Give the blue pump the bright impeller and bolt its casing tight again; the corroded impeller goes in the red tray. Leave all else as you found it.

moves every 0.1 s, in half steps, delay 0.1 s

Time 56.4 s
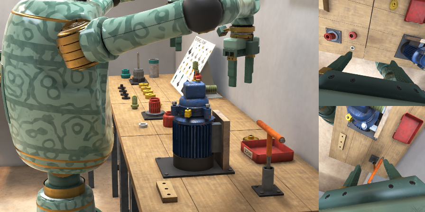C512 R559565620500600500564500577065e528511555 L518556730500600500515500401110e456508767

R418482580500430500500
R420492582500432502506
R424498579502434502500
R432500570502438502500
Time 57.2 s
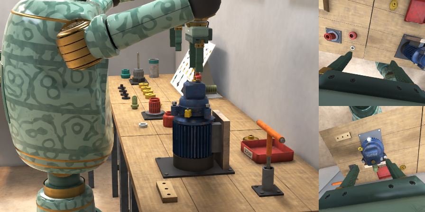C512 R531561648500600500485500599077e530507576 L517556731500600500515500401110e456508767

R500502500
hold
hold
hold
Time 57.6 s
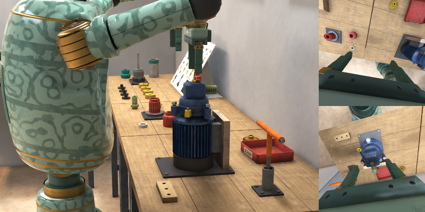C512 R531562649500600500484500599077e530507577 L518556731500600500515500401110e456508767

hold
R496524499
R496552497500500498493
R496570497
R498570498500500498490
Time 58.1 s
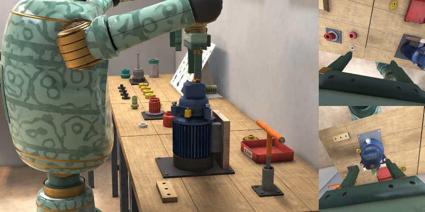C512 R531569649501600500484500599071e532512576 L518556731500600500515500401110e456508767

R498558500
R498538500
R498518500
R498506500
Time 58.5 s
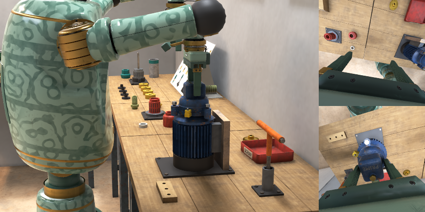C512 R531580649501600500484500599067e533518577 L518556731500600500515500401110e456508767

hold
R500498500500500500460
R500498500500500500460
R498498500500500500460
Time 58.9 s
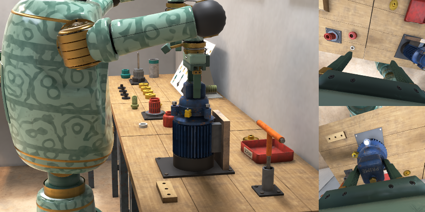C512 R531580649501600500485500599053e533518577 L518556731500600500515500401110e456508767

R498500500500500500490
R498498500500500500490
R498494500500500500490
R498488500
R498484500
R498478500
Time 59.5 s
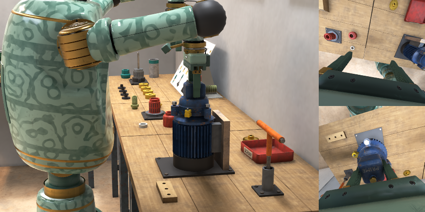C512 R531580649501600500485500599054e533518577 L518556731500600500515500401110e456509767

hold
hold
R500482500
hold
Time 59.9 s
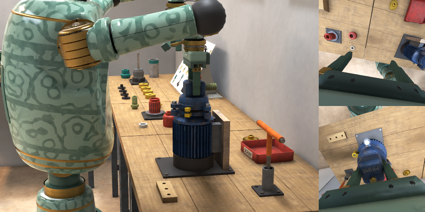C512 R531579649501600500485500599054e533517577 L518556731500600500515500401110e456508767

hold
hold
R498460500
R499432494 L499500494500500498494
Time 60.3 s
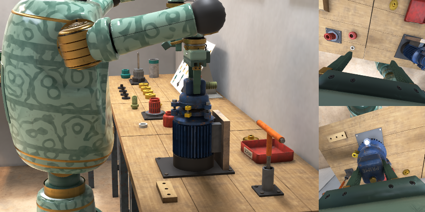C512 R531578649501600500485500599054e533516577 L518556731500600500515500401110e456508767

R503428468 L503506470501502494500
R506448438 L508512438502506490490
R512470415 L515518409500510486500
R514484403 L518524391501514484490
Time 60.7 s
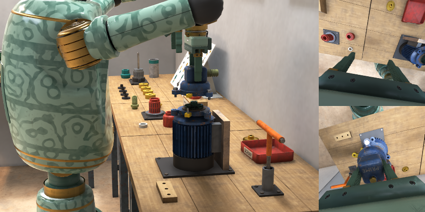C512 R531567643501600500484500599054e531509570 L519558725503600500513500401094e459507766

R512490399 L519526386501514482500
R512490401 L519524386499514482490
R512490401 L519524386499516482500
R512490401 L519524386499516482491
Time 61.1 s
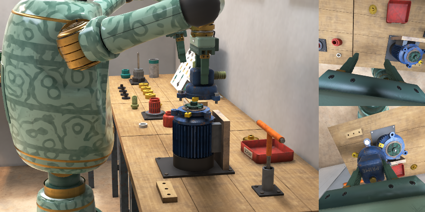C512 R535565619501600500484500599054e524509545 L524564698517599500502500400074e477503756

R514490403 L517520383499514482500
R513490407 L517516383497514481490
R511490423500502500500 L515512381497514479500
R505490442 L513506383497514481490
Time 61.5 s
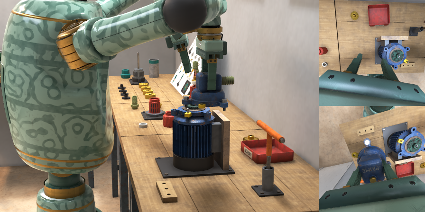C512 R538565601501600500484500599054e516511532 L528568677528596499493501400055e489500744

R501490468500500500500 L510504388495514481500
L510508400495514481500
L507514434498510488500
L502518466
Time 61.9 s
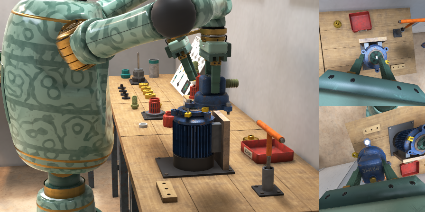C512 R539565593501600501485499599054e512512525 L531570651541591493482501402045e502498722

L500514488
L498506498
hold
L498500502
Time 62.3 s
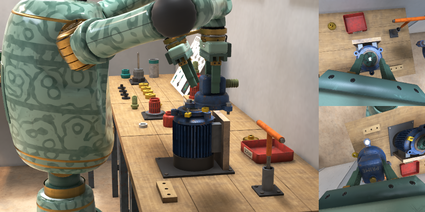C512 R539565593501600501485500599054e512512526 L531573648542591493481501402045e503500720

hold
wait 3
L496496501
hold
hold
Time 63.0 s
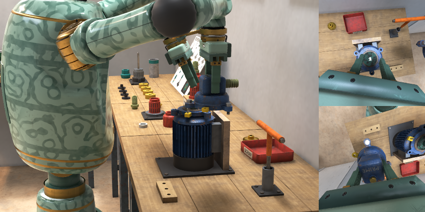C512 R539565593501600501485500599054e512512525 L531573649542591493481501402045e503500721

hold
L496518501
L496540501498500500492
L496552501
L496552501500500500497
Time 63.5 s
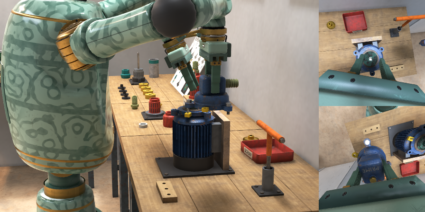C512 R539565593501600501485500599054e512512526 L531578649542590492481500402037e505504720

L496542501
L496528499
L496514499
hold
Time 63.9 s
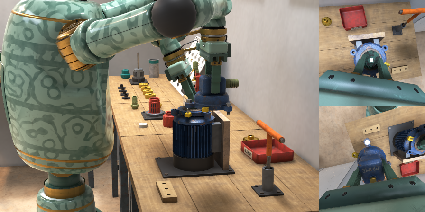C512 R539565593501600501485500599054e512512526 L531586649542591493481500402034e507508719

L498498502
L498496502500500500466
hold
hold
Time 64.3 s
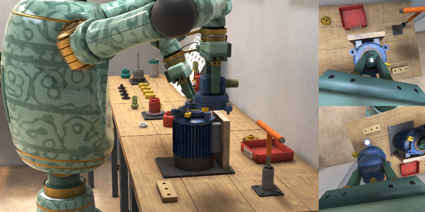C512 R539565593501600501485500599054e512512526 L531587649542591493481500402021e507508719

hold
hold
L498488500
L498476500
L498464500
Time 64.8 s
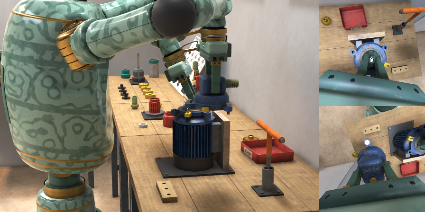C512 R539565593501600501485500599054e512512526 L531585649541591493482501402021e507508719

L498458502
L498456502
L498462500
L498478500
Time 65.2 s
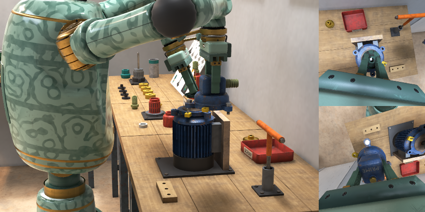C512 R539565593501600501485500599054e512512526 L531577649542591492481500402021e504502720

hold
hold
hold
L524496512500502500500
L555496525500506498500
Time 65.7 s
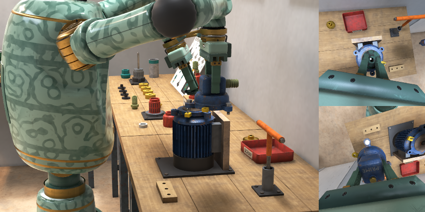C512 R539565593501600501485500599054e512512526 L531576649541591492481500402021e504501721

L581498536498508498500
L595498542498508500500
L602496545500508500500
L602496545500510498500
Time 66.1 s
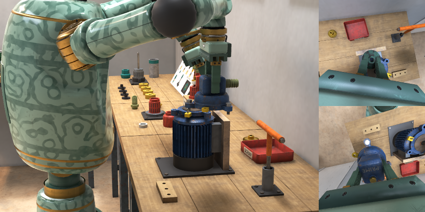C512 R539565593501600501485500599054e512512525 L547576656541591490476500403021e504508728

L600500543500510498500
L598510542498510498500
L589538537498510498500
L574566530501510496500
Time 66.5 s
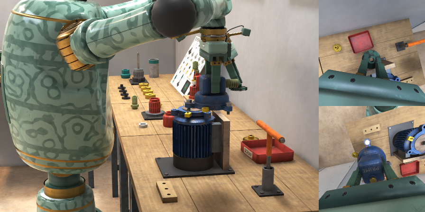C512 R539565593501600501485500599054e512512525 L569577665539591487469500405021e505517730

L559586524501510496500
L549596520498508498500
L543598519498508498500
L540598517500510498500
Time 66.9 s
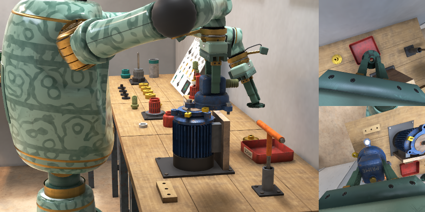C512 R539565593501600501485500599054e512512526 L583594671539591484463500407021e509532728

L533596511500508498500
L521588506
L510566502500502498500e502538476
L500544500e503522484
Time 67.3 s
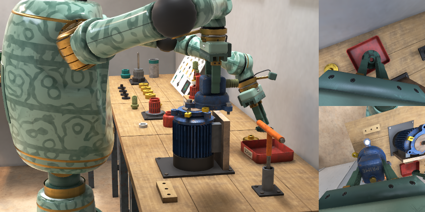C512 R539565593501600501485500599054e512512526 L591615674538591482458500409021e510547721

L498520498
hold
hold
L496498499
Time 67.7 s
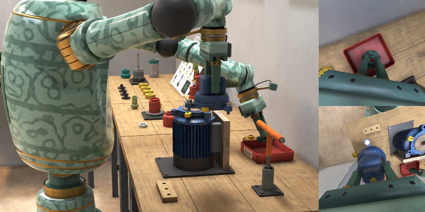C512 R539565593501600501485500599054e512512526 L591622674539590482457500410021e510550719

hold
hold
L498516500
L498536498
L498546498
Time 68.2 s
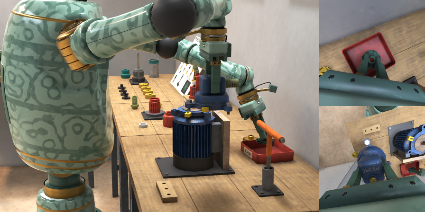C512 R539565593501600501485500599054e512512526 L591625674538591482457500410021e510551718

L498544500
L498532502
L498520500500500500517
L498508500
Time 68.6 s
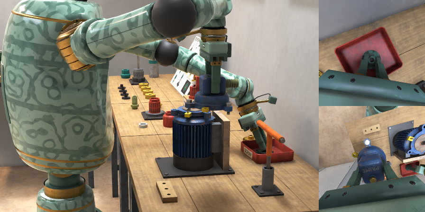C512 R539565593501600501485500599054e512512526 L591633674539590482457500410021e509557715

hold
L498498502
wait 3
L498470500
L497442504500498500500
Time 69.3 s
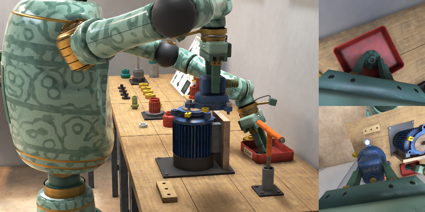C512 R539565593501600501485500599054e512512526 L591634674538591482457500410038e509558714

L496426524500492500500e501450543
L493430545500484502504e496448550
R498490502 L490454575499472504500e489460553
L488484597499460506503
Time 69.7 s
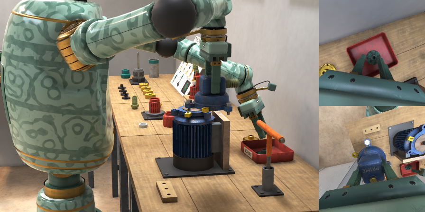C512 R539565593501600501485500599054e512512525 L591621679539591484463500407042e509549722

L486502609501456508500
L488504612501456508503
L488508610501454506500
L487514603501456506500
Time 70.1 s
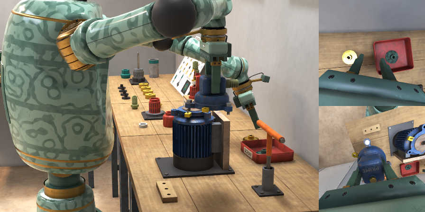C512 R539565593501600501485500599054e512512526 L588620701538593496493499400048e505546732

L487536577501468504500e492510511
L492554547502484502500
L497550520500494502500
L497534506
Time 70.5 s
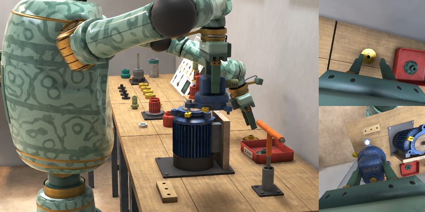C512 R539565593501600501485500599054e512512526 L586627717534594505516499401048e503548735

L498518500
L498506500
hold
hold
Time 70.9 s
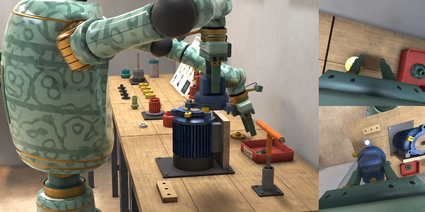C512 R539565593501600501485500599054e512512526 L586632718534594505517499401048e504552733

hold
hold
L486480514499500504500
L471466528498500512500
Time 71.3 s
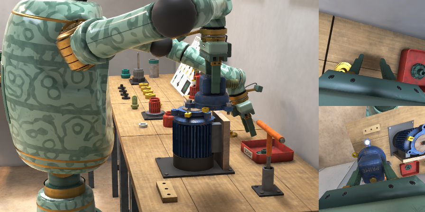C512 R539565593501600501485500599054e512512526 L586632718534594505517499401048e504552733

L452476545496500522500
L443498553496502526500
L459516538497502518500
L483526516499500508500
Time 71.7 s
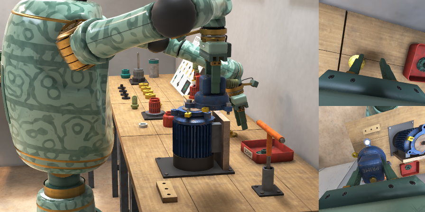C512 R539565593501600501485500599054e512512526 L577629728520598503517499401048e500549740

L496520501
hold
L498500502
hold
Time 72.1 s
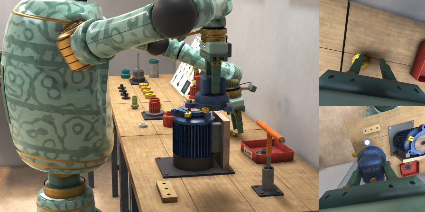C512 R539565593501600501485500599054e512512526 L576633728518598502517499401048e500551739

hold
hold
hold
L491480507500500502500
L481464515499500506500
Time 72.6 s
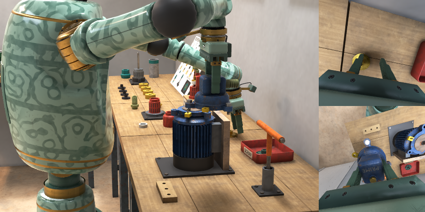C512 R539565593501600501485500599054e512512526 L576633728518598503517499401048e500551739

L467476529498500510500
L460502534498500514500e487492518
L470520523498500512500
L488522510
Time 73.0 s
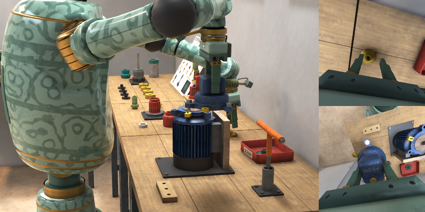C512 R539565593501600501485500599054e512512526 L569630734510599501517500401048e497549743

L496516499
hold
hold
hold
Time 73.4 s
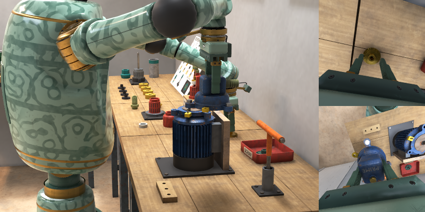C512 R539565593501600501485500599054e512512526 L569633735509600501517500401048e498550743

hold
L498506500500500498492
L498514500500500498484
L498516502500500500500
L498512500
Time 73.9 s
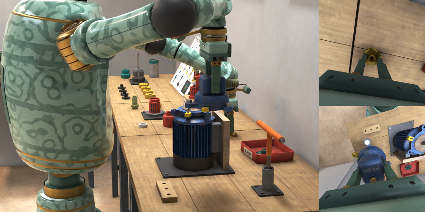C512 R539565593501600501485500599054e512512526 L569635735509600501517500401032e498551742

L498506500
hold
hold
L498498502500500500468
hold
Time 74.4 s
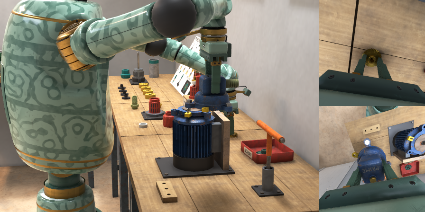C512 R539565593501600501485500599054e512512526 L569636734509600501517500401032e498552741

hold
hold
L498494500
L498478500
L498458502
